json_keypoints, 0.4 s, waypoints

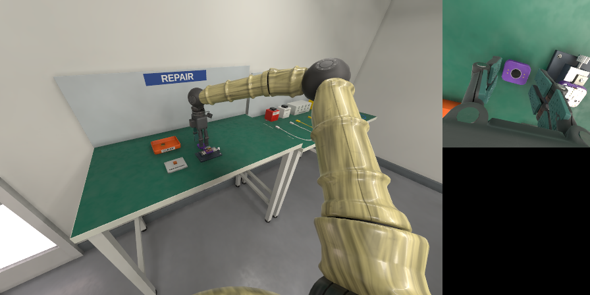R 819 -188 889, 1 0 -100, -99 -14 -1, 58. Camera 133 -33 1305, 77 -31 -55, -37 -93 0
{"arm": {"points": [818.3, -187.3, 1009.4, 857.8, -182.3, 889.7, 780.6, -193.3, 889.1]}}

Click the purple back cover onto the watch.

{"arm": {"points": [819.7, -187.5, 988.7, 859.3, -182.5, 869.0, 782.1, -193.5, 868.4]}}
